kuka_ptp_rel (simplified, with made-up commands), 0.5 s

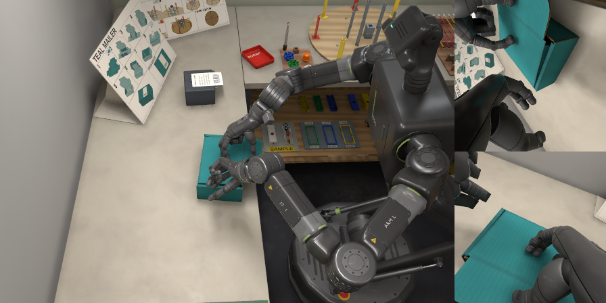R joints 64 20 -52 112 35 -95 74, 509 2 855, -4 33 -94, 100 -5 -6, 62, tips 15 7 125, 24 84 125, 7 85 125, -10 40 66, -21 39 60. L joints 84 49 -70 109 64 -60 -50, 589 169 895, 72 23 -65, -4 95 30, 43, tips 15 -18 124, 24 -76 125, 6 -75 125, -10 -40 66, -21 -39 60. Torso joints 189. Base. Camera 572 926 1922, -2 -66 -75, -100 0 2

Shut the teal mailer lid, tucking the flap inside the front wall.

R: PTP_REL {A1 -0.07, A2 0.04, A3 -0.04, A4 0.13, A5 -0.16, A6 0.05, A7 0.07}
R: GRIP(61.5)
R: SET_thumb({thumb_x 0.0, thumb_y -2.7, thumb_z -1.0})
R: SET_index({index_x 0.3, index_y 3.5, index_z 0.0})
R: SET_middle({middle_x 0.0, middle_y 5.1, middle_z 0.4})
R: SET_ring({ring_x 0.0, ring_y 0.0, ring_z 1.7})
R: SET_little({little_x -0.2, little_y 0.0, little_z 0.3})
L: PTP_REL {A1 4.90, A2 -12.09, A3 2.37, A4 -27.53, A5 19.59, A6 -10.91, A7 -9.45}
L: GRIP(42.5)
